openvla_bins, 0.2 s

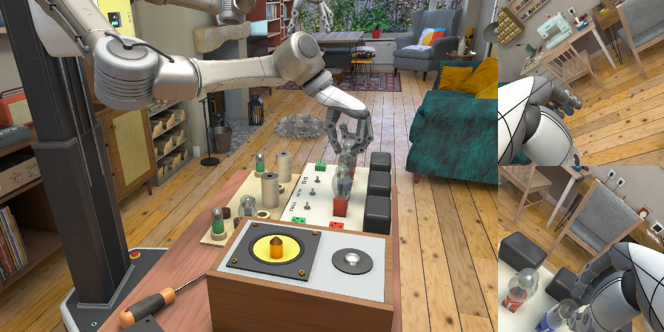R 218 -40 832, 5 91 40, 96 6 -27, 18, tips 16 33 134, 26 68 135, 7 67 135, -11 43 71. L 192 -436 1193, 5 91 40, -99 1 10, 104, tips 9 10 133, 25 -112 135, 7 -113 135, -11 -113 131. Camera 488, -5 -91 -40

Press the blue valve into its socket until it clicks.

128 128 128 128 128 128 19 128 130 128 128 127 128 128 127 128 128 128 128 128 128 128 128 128 128 255 128 128 128 128 128 128 128 128 128 128 128 128
